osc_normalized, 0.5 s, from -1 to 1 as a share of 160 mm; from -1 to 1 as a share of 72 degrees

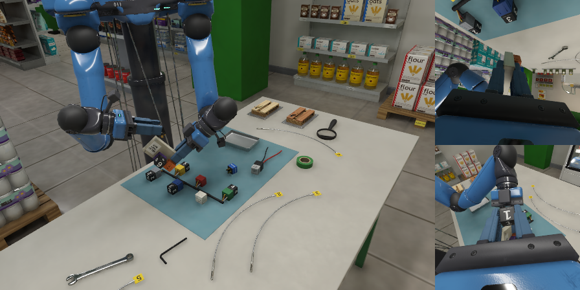R 513 -49 274, -2 95 -33, 100 2 0, 27. L 500 -2 151, -9 -76 -65, 99 -15 4, 17. Base. Camera 1331 -122 693, -81 26 -52, 33 94 -4

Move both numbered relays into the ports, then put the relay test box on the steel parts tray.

[0.000, 0.000, 0.000, 0.000, 0.000, 0.000, 1.00, 0.027, 0.071, 0.099, -0.205, -0.449, -0.278, 1.00, 0.000, 0.000, 0.000]
